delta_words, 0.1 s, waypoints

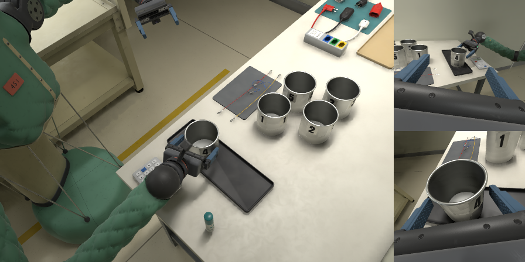R -69 842 536, 40 44 80, 89 0 -45, 110. L -187 689 926, 35 7 -93, -93 12 -34, 110. Camera 929, -7 82 57, 100 9 0

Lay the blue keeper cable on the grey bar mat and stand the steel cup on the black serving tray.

R left 30 up 70 near 60 tipaway 0 L up 1 tipaway 0
